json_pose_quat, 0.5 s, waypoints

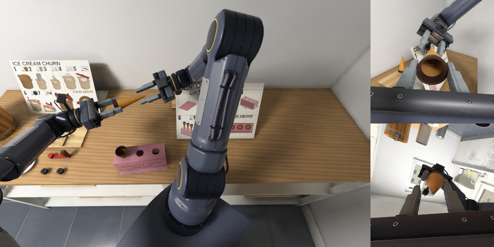R 414 -337 1132, 58 79 -21, -79 47 -40, 39. L 458 -255 1129, -50 -87 0, -86 49 9, 47. Base. Head -55 55. Camera 15 -62 1594, 33 -47 -82, -82 -57 0
{"right": {"position": [0.414, -0.337, 1.132], "rotation": [0.609, -0.490, 0.603, 0.161], "gripper": 0.039}, "left": {"position": [0.458, -0.255, 1.129], "rotation": [0.627, 0.382, -0.595, 0.328], "gripper": 0.047}, "base": [0.000, 0.000, 0.000], "head": [-0.960, 0.954]}

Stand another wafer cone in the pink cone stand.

{"right": {"position": [0.425, -0.502, 1.128], "rotation": [0.417, -0.555, 0.713, 0.097]}, "left": {"position": [0.442, -0.232, 1.111], "rotation": [0.490, 0.397, -0.732, 0.257]}, "head": [-0.958, 0.954]}
